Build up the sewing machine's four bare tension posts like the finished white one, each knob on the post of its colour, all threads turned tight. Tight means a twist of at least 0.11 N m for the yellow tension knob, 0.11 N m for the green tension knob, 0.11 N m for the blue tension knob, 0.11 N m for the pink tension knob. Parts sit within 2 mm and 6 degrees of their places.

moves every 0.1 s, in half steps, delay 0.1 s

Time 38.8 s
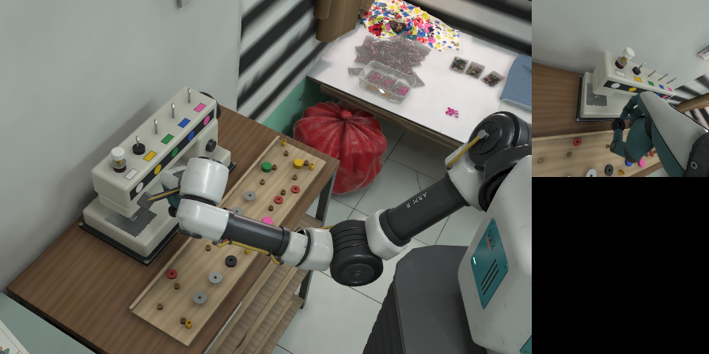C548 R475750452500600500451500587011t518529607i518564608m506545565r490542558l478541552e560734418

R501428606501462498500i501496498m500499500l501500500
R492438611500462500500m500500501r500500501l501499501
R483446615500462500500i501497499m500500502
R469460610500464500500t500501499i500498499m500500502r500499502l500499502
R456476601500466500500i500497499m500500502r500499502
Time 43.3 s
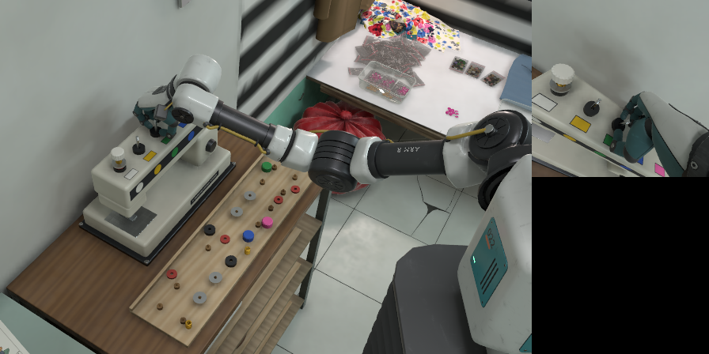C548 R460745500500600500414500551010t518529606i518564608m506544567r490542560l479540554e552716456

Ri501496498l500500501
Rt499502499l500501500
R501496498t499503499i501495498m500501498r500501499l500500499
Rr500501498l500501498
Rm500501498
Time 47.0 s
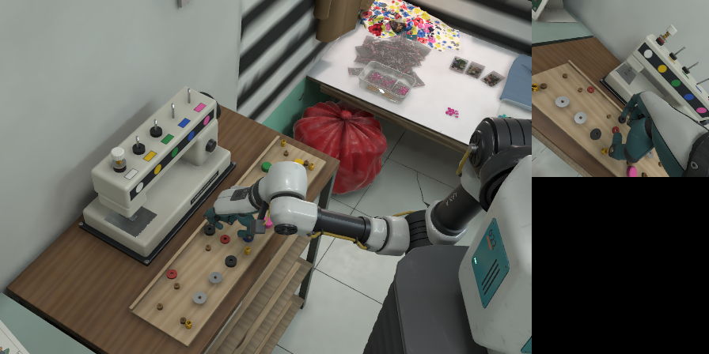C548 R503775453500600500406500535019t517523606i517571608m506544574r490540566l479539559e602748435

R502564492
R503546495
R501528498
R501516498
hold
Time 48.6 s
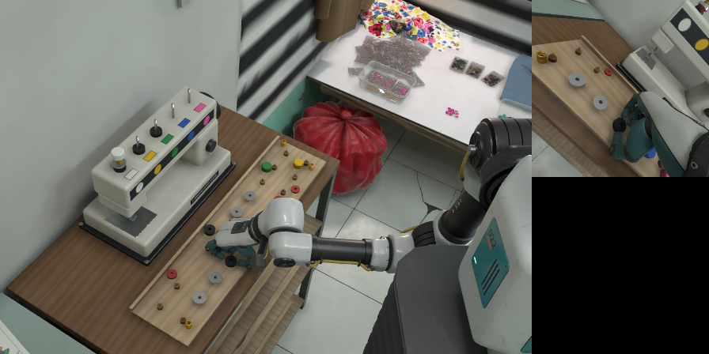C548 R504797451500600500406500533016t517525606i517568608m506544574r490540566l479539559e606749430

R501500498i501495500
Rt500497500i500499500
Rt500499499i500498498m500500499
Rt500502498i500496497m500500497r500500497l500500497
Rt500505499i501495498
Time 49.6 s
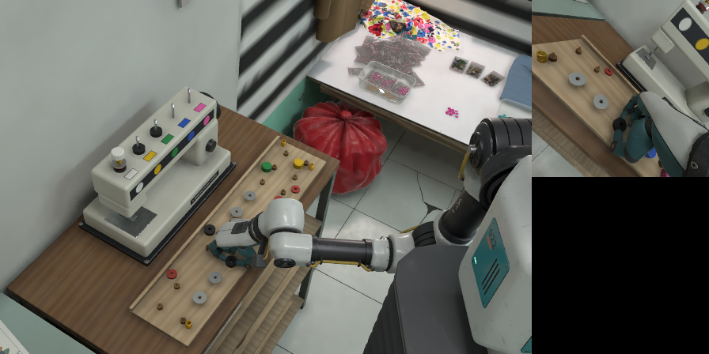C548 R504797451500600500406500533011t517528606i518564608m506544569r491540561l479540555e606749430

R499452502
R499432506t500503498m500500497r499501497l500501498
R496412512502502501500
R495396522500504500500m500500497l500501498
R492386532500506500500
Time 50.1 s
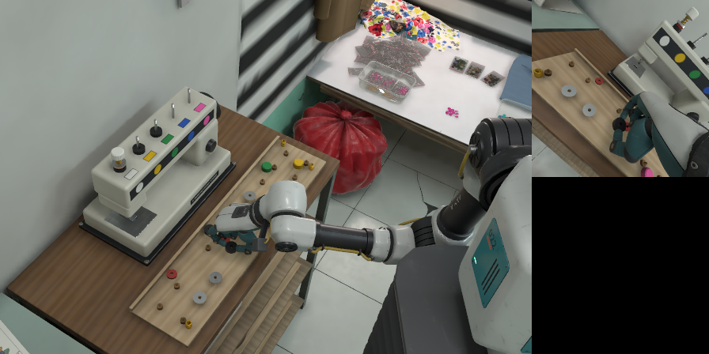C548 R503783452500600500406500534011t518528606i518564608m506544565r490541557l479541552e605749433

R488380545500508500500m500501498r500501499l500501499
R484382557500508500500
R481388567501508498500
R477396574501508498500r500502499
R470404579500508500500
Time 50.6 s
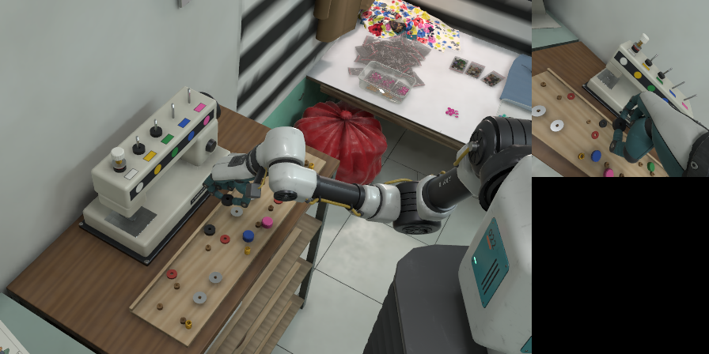C548 R500756465500600500408500539011t518528606i518564608m506545562r490542556l478542551e596743451

R466410586500508500500
R459420591500508500500
R454428596500508500500
R445440597500508500500
R439452599502508501500
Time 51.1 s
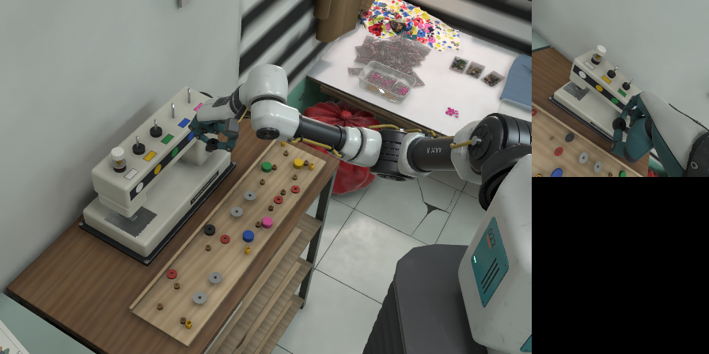C548 R490737487500600500411500545011t518528606i518564608m506545562r490543556l478542551e585727472

R430466595502508501500
R427480588502506501500
R429494571502506501500
R436504553
R450506535
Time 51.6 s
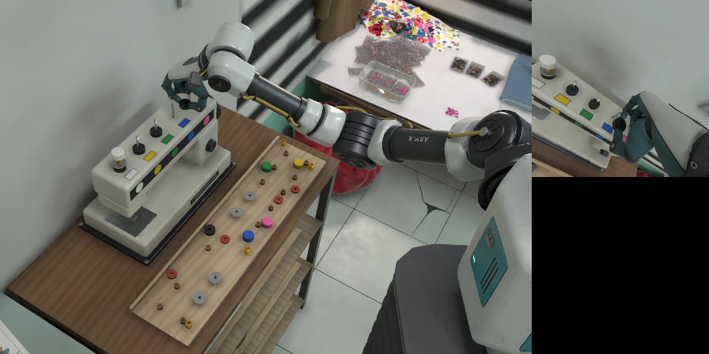C548 R474732509501600499414501551011t518528606i518564608m506545562r490543556l478542551e565716471

R467506521
R484506510
R495506502
hold
hold
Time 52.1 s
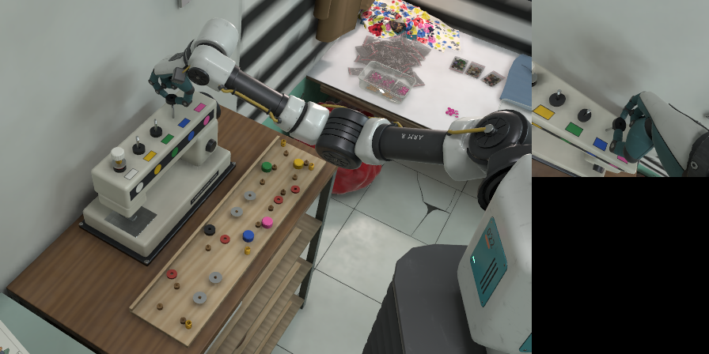C548 R467734513500600500414500551011t518528606i518564608m506545562r490543556l478542551e556711467

hold
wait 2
R504498497
R504500497
R505502498
R504504497
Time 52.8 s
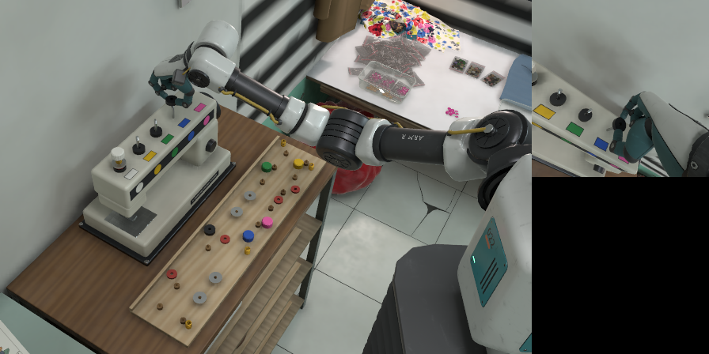C548 R467735513500600500414500551011t518528606i518564608m506545562r490543556l478542551e557712467

R504504497
hold
R504500497
R502500496t498502499i501494497
R502500496
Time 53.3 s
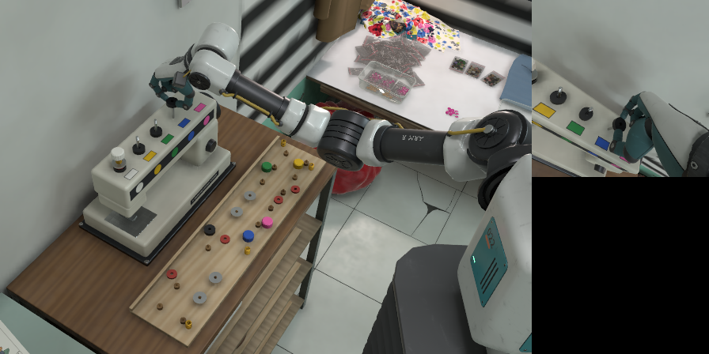C548 R468736513500600500414500551011t518528606i518564608m506545562r490543556l478542551e557712467

hold
R504500497
R504502497
R503504499
R501506498
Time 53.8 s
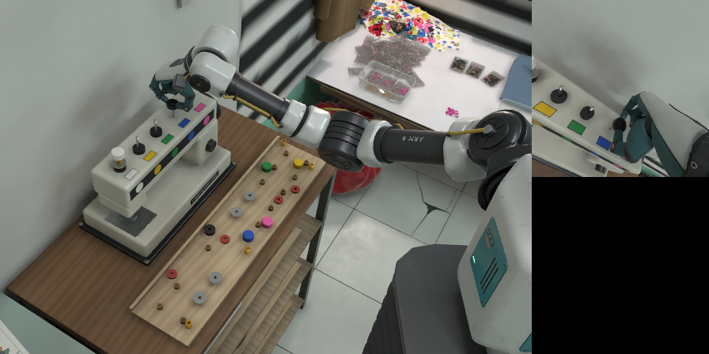C548 R468737513500600500414500551012t517528607i518564608m506545562r490543556l478542551e558713466

R501508498
R502508496
R504508497
R504510497
R504510497
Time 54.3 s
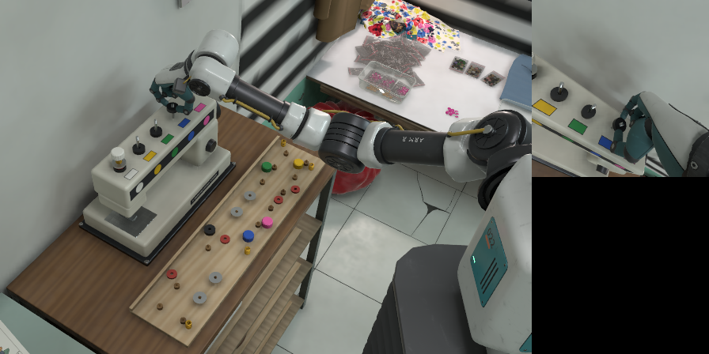C548 R467740513500600500414500551012t517528607i518564608m506545562r490543556l478542551e558714466

R502510496
R501508498
R501508498
R503508499
R504508497
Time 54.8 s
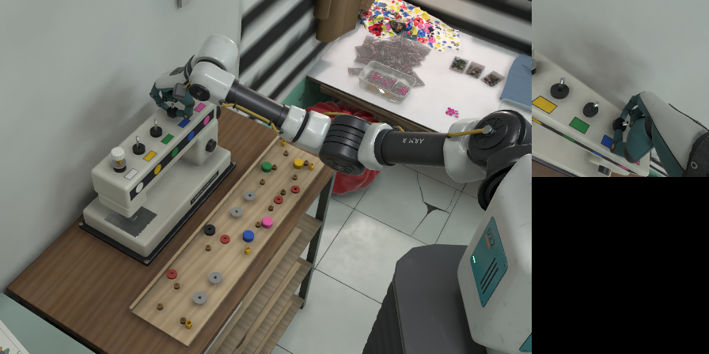C548 R467743513500600500414500551012t517528607i518564608m506545562r490543556l478542551e558714466

R504508497
R502506496
R501504498
R503502499
R503502499
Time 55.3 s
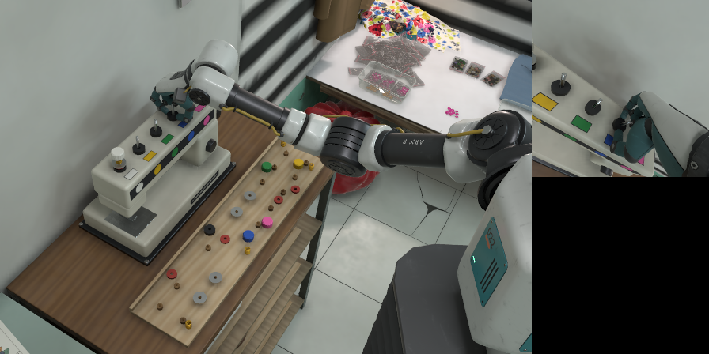C548 R467746513500600500414500551012t517528607i518564608m506545562r490543556l478542551e559715465

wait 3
Rt500501499i501497498
Rt500500501i500499500
Rt500498500i500502500
Rt499495500i499504500
Rt499493501i499507499m500499503r500499502l500499501
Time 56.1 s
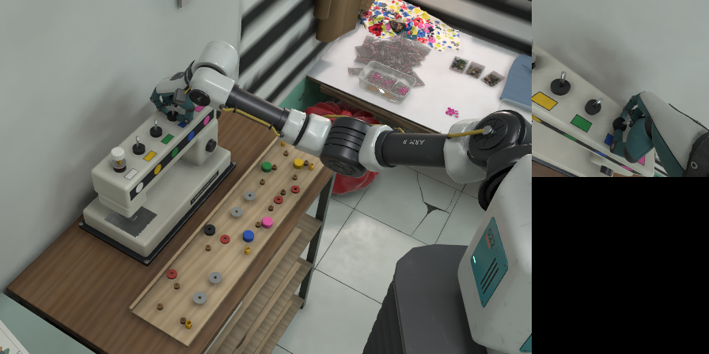C548 R467747513500600500414500551013t517527607i518566608m506545562r490543556l478542551e559715465

Rt499495500m500499507r500496503l501498505
Rt500499500m500499509r500499505l500499503
Ri500501500m500499507r500499504l501499506
R502488496i500499500m500500505r500500506l500499504
R502474496r500499505
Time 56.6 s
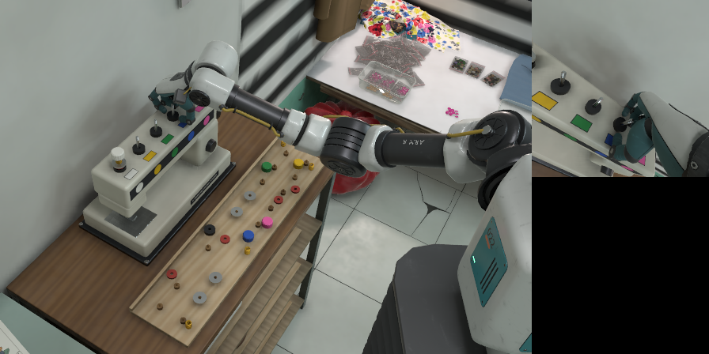C548 R467747513500600500414500551020t516522607i517572607m506543572r490541561l478540556e559715465

R504454497r500500504l500499502
R507436495500502500500m500500501r500500502
R525434482500514500500
R551446459500534500500
R573476439500550500500
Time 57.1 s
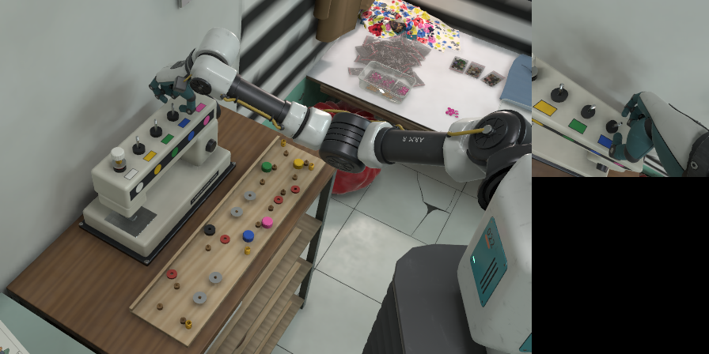C548 R469737512500600500415500553019t516523607i517571607m506543574r490540566l478539559e559714467

R578500424500558500500
R571526415498562499500
R559544413498562499500
R544560415498560499500
R534570418501560498500
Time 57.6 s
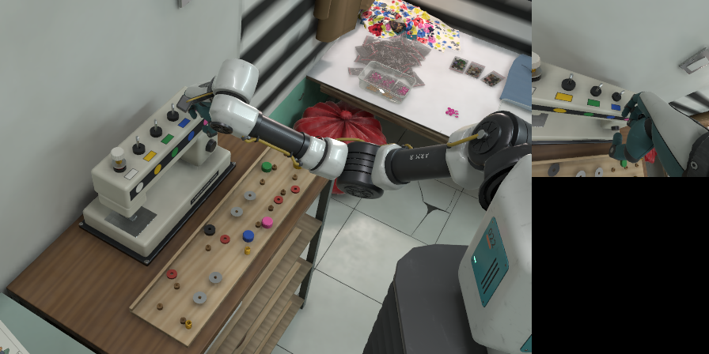C548 R485738495499600500447500585019t516523607i517571607m506543574r490540566l478539559e567728458

R524578424501560498500
R516588430499560497500
R511594440498558499500
R508598450500558500500
R507602461500560500500
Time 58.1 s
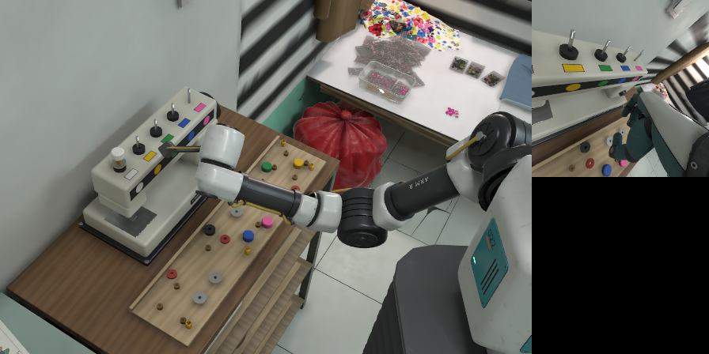C548 R490758478500600500494500600019t516523607i517571607m506543574r490540566l478539559e566736436

R504604471500560500500
R502600479500554500500
R501588485500544500500
R503572490500530500500
R501554494500516500500
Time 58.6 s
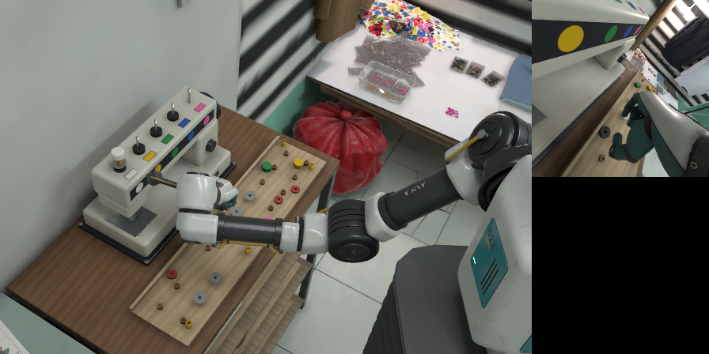C548 R491782472500600500538500592019t516523607i517571607m506543574r490540566l478539559e559733428

R503536495
R502520496
R503510499
hold
hold
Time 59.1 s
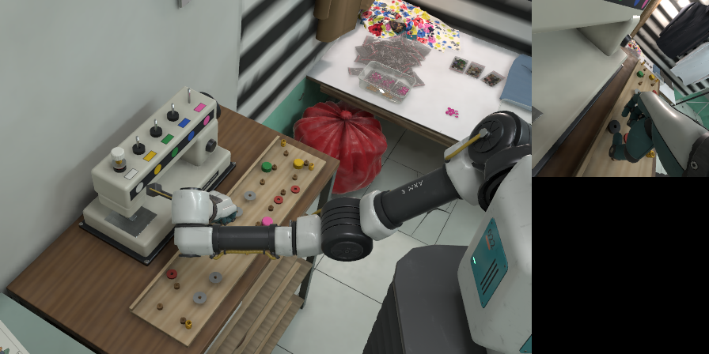C548 R491792471501600500545500589019t516523607i517571607m506543574r490540566l478539559e557731427

R501496498
hold
R501498498
R503504499
R504512497
R504518497
R501518498501500503500
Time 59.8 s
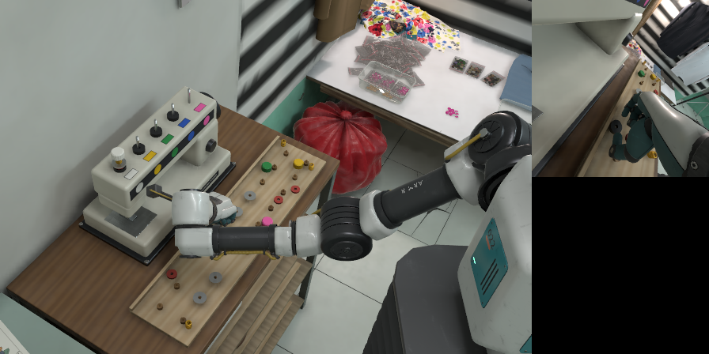C548 R491793471500600500545500589019t516523607i517571607m506543574r490540566l478539559e556731427

R501514498
R501508498t501505500i501495501
R503504499500500500500
hold
Ri500495500
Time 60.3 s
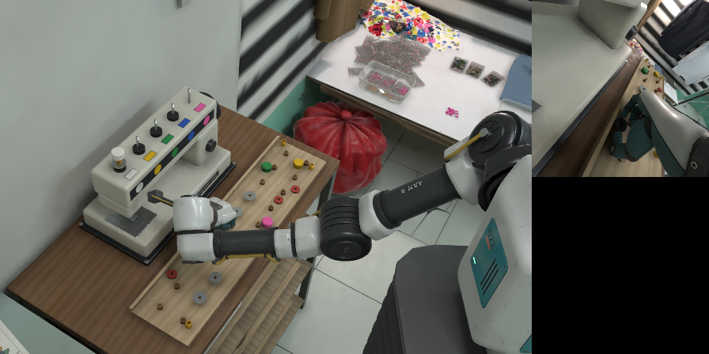C548 R491797471500600500545500589015t517526607i518567608m506543574r490540566l478539559e556731427

R501496498t500498499i500498499
Rt500501499i501496498m500500498r500500498l501501499
Rt500503498i501496497m500500497r500500497l501501497
Rt500505498i500495498m500500497
Rt500505499i500495499m500500497r500500497
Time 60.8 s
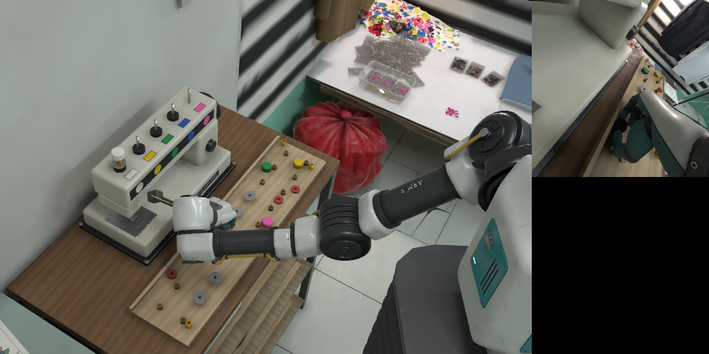C548 R491797471500600500545500589013t517526606i518565607m506543572r490540564l479540558e556730427

Rt500504499m500500497r500500497l500500498
R503492499m500500497l500500498
R503486499m500500497r500500497l500500498
R503472499m500500497l500501498
R503456499m500500497r500501497l500501498
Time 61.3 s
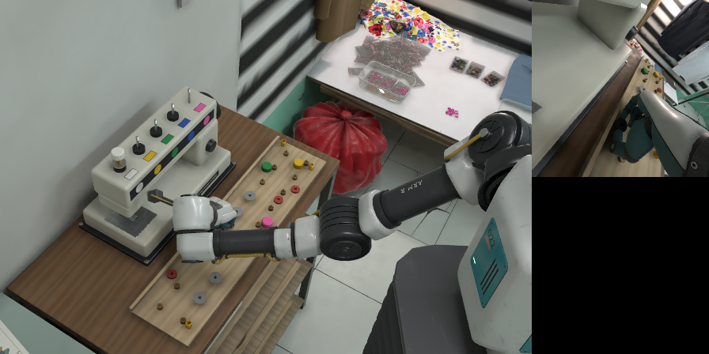C548 R491797471500600500545500589012t517528606i517565608m506543568r490540560l479540554e556731427

R503436504500494500500
R504418509500482500500m500501497l500501498
R508402515500466500500i501494497r499501498
R510392523501452498500
R512388533501444498500
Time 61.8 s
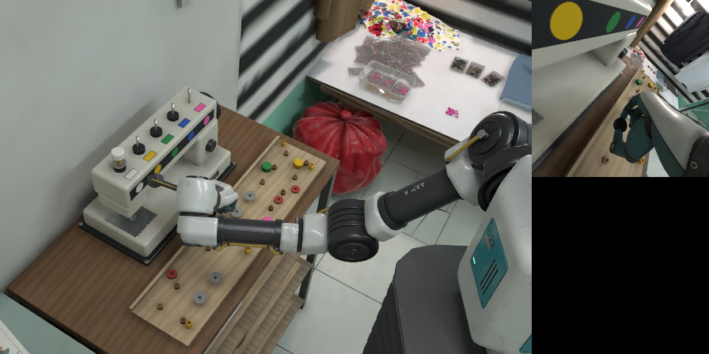C548 R491781473499600500535500594012t517528606i517565608m506544563r490541557l478541552e561735429

R510388541500440500500r500502499
R510392550500440500500
R508394558500440500500
R507402565500440500500
R505404573500440500500
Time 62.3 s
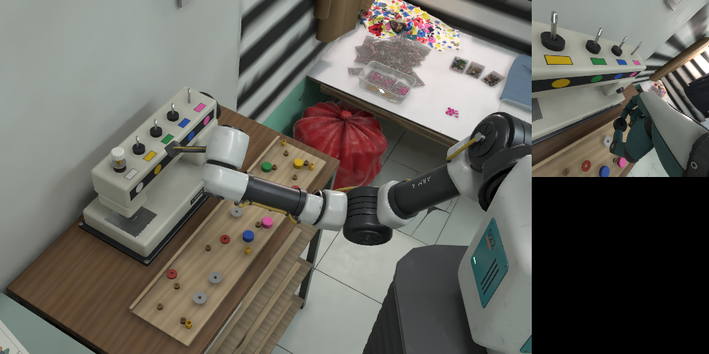C548 R493756484500600500488500599012t517528607i517565608m506544563r490543556l478542551e570737443

R500414579500440500500
R493420587502440501500
R481432592502440501500
R470442597500440500500
R458460593499442502500
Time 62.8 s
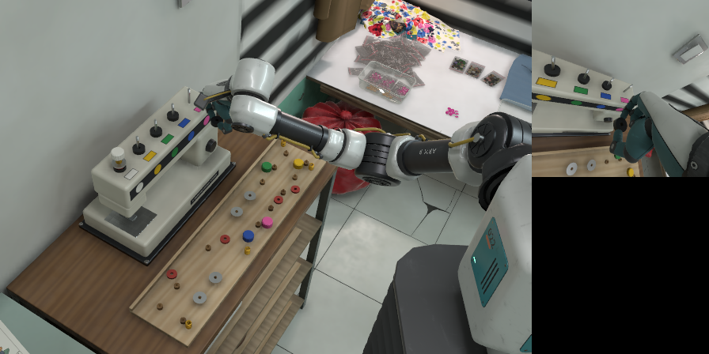C548 R492737504500600501442500581012t517528607i517565608m506544563r490543556l478542551e578724471

R446476587499446502500
R442492571499456502500
R444500554501474503500
R455506535501488503500
R469508520
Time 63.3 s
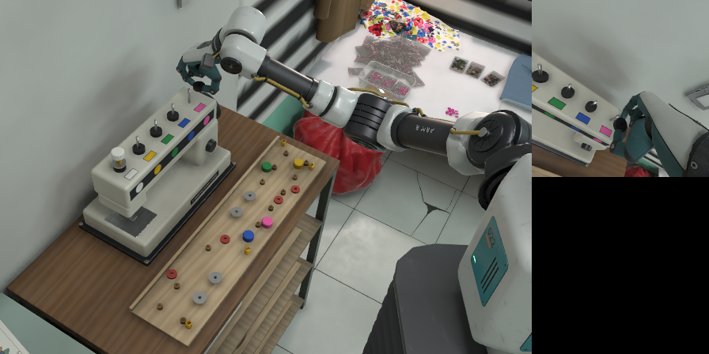C548 R480732523500600500415501552012t517528607i517565608m506544563r490543556l478542551e570711479

R483508507
R496506500
hold
R502500496
hold
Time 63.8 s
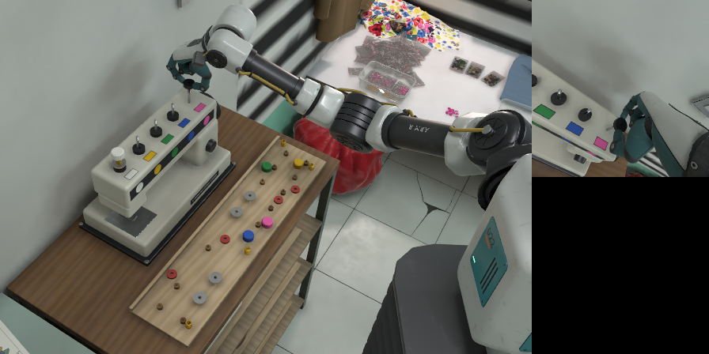C548 R476734526500600500414500551012t517528607i517565608m506544563r490543556l478542551e564709476

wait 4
R504494497
hold
hold
R504496497
hold
hold
R504498497
R502500496
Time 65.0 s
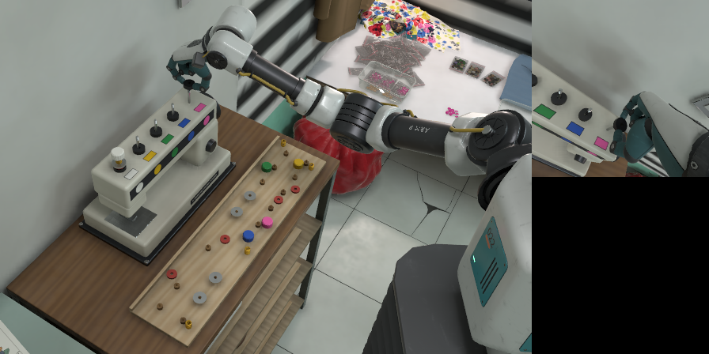C548 R476734526500600500414500551012t517528607i517565608m506544563r490543556l478542551e564709476

R503502495
R503504495
R502502496
R501502498
hold
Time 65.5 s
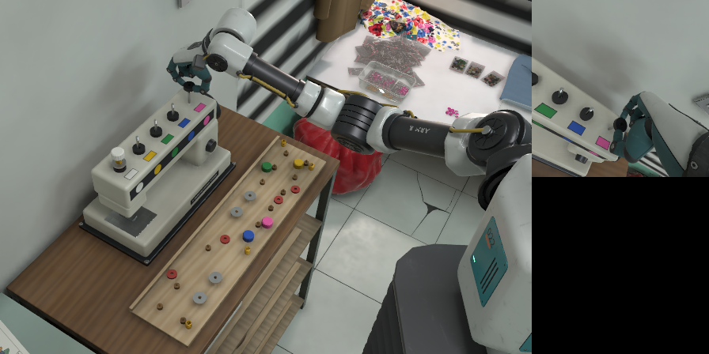C548 R476736526500600500414500551012t517528607i517565608m506544563r490543556l478542551e564710475

R504500497
hold
R504498497
R502500496
R502502496
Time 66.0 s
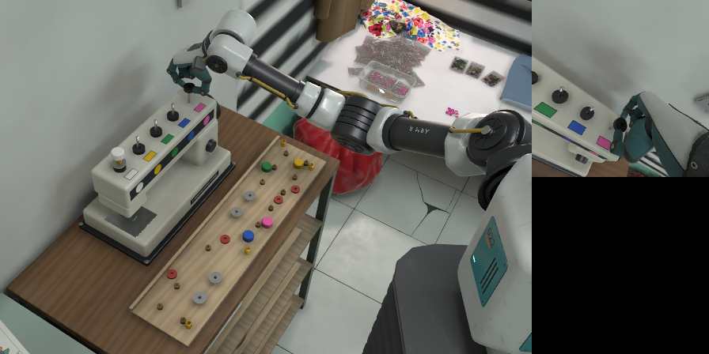C548 R476737526500600500414500551012t517528607i517565608m506544563r490543556l478542551e564710475

R502504496t499503498m500501500
R503506499
R503508499
R504510497
R502508496
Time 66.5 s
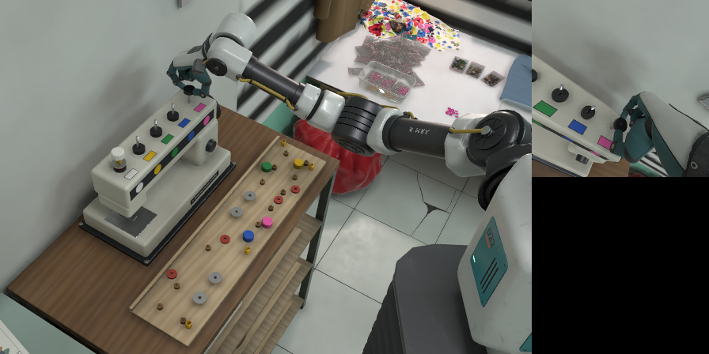C548 R476739526500600500414500551012t517528606i517565608m506545563r490543556l478542551e565711475

R502510496
R502508496
R504510497
R504508497
R504510497
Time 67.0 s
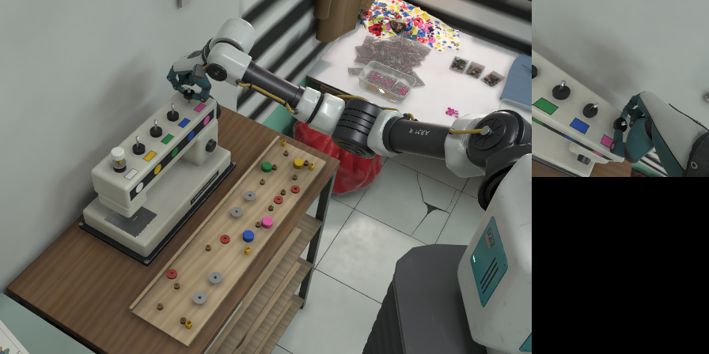C548 R476742526500600500414500551012t517528606i517565608m506545563r490543556l478542551e565712475

R502508496
R501508498
R501506498
R503506499
R504504497
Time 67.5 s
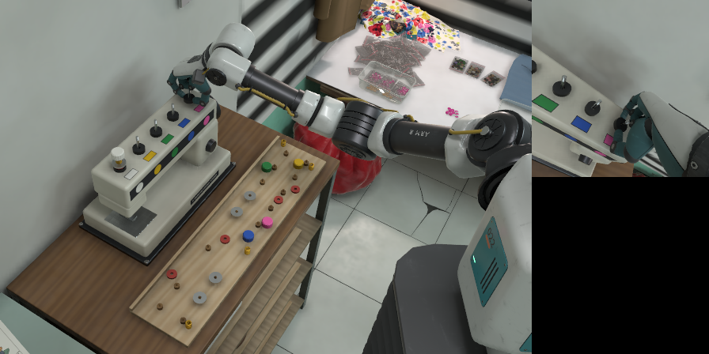C548 R475745526500600500414500551012t517528606i517565608m506545563r490543556l478542551e565712474

R504504497
R504502497
hold
hold
R501496498
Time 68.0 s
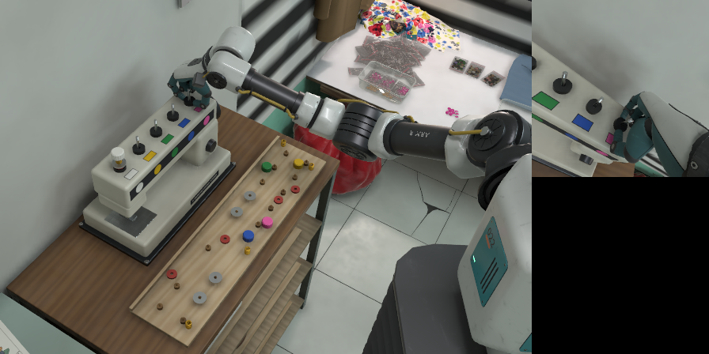C548 R476747526500600500414500551012t517528606i517565608m506545563r490543556l478542551e565713474

hold
hold
hold
Rt500501500i501497499
Rt500500499i500499500
Rt500498500i500502500
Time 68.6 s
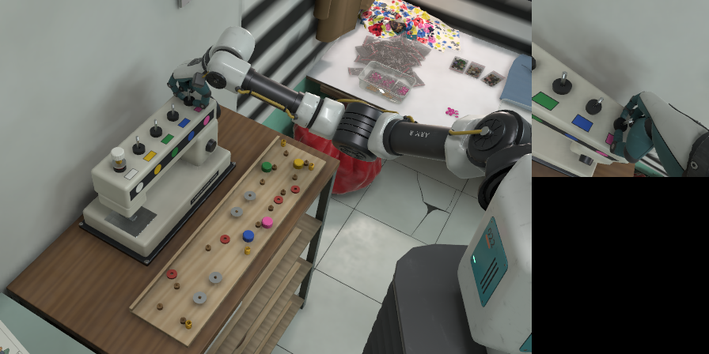C548 R475747526500600500414500551013t517528606i517565608m506545563r490543556l478542551e565713474

Rt499496500i499504500
Rt499495501i499505500
R504496497t499496500
Rt500499500
Ri500501500
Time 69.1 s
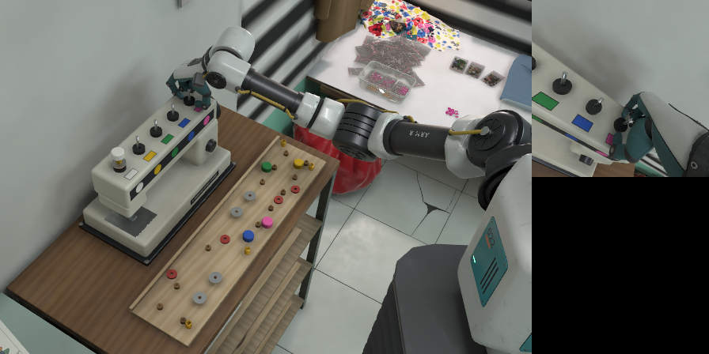C548 R475747526500600500414500551020t516523607i517570608m506545563r490543556l478542551e565713474

R503488499
R503474499
R505454496i500501500m500499502r500499502l500499501
R509436491m500498506r500498504l501498503
R523434474500492500500t500502499i500498499m500498511r500497510l501498508
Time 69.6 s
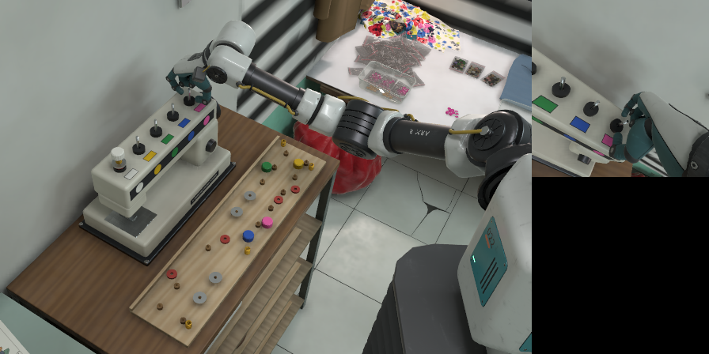C548 R476742526500600500414500551020t516523607i517571608m506545564r490543557l478541552e565712474

R545446444500476500500t501504499i501495498m500499506r500498506l501499505
R556474414500460500500t500501499i500498499m500500505r500499506l500499505
R551498394500452500500t501503499i501497499m500501500r500500501l500500501
R533518384498450499500t500499500i500500501m500500502r500500502l500500502
R515528381498448499500t500502500i500497500m500500499r500501499l500500499
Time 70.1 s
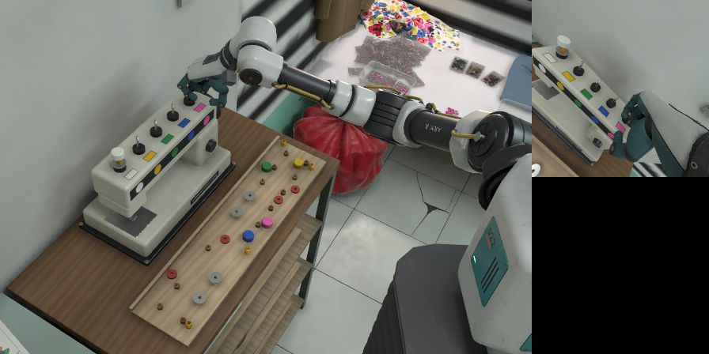C548 R485734510499600501404499528015t517526605i517568607m506543573r490540565l478539559e581712484

R499534380498448499500t500499501i499501501m500500502r500500501l500500501
R488538381498448499500
R483542385498450499500
R478542387498448499500i500501500
R476548390500448500500
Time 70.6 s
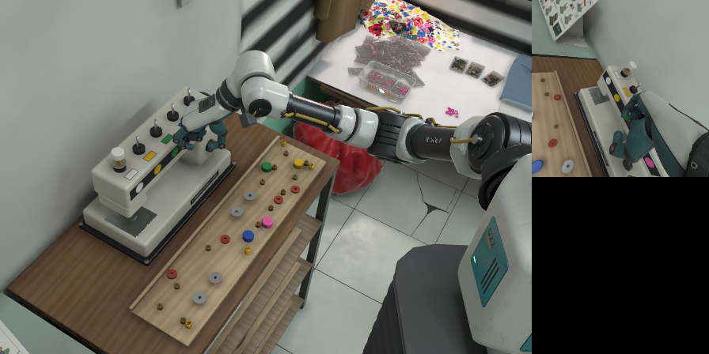C548 R484744482500600500401500487015t517526606i517568608m506543574r490540566l478539560e584720478

R471550395500448500500
R472558398500450500500
R471562404500450500500
R474572407500450500500
R475576415500450500500
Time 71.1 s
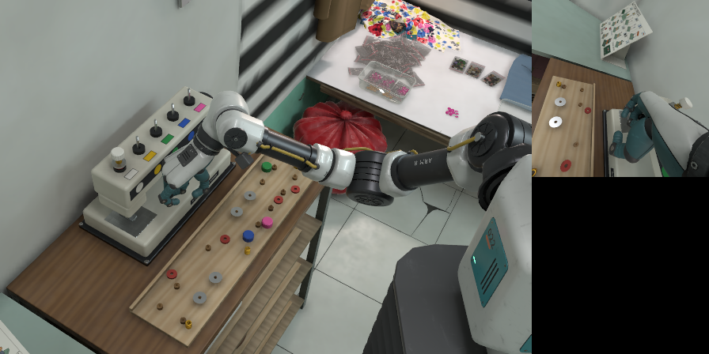C548 R478758458500600500415500447016t517526606i517569608m506543575r490540566l478539560e573731459

R476586424500450500500
R477592436499450502500
R484594449499454502500
R489586465501466503500
R495572479502480501500
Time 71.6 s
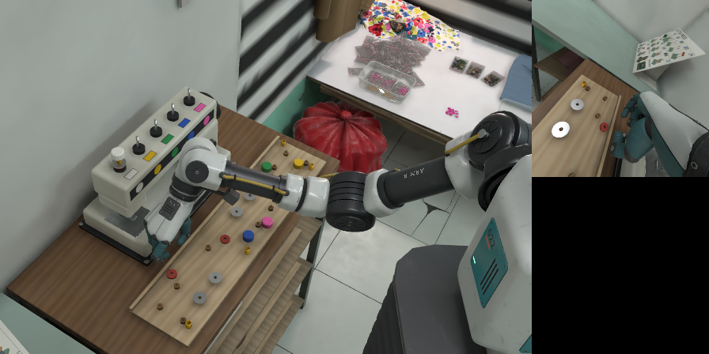C548 R472780442500600500442500418016t517526606i517569608m506544575r490540566l478539560e561731443

R499558488
R501540494
R500524496
R501510498
hold
